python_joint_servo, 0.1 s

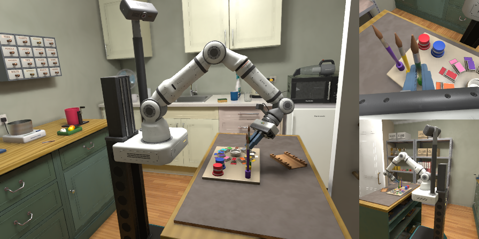R joints -4 47 90 -28 87 155, 527 -74 129, -58 -50 -64, -65 76 0, 8. Torso joints 560. Base. Camera 586 -1019 486, -35 91 -24, 94 34 -7
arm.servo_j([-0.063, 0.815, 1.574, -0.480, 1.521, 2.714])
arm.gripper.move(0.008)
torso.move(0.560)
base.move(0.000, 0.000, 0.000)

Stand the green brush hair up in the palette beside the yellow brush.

arm.servo_j([-0.063, 0.834, 1.573, -0.481, 1.504, 2.722])
arm.gripper.move(0.006)
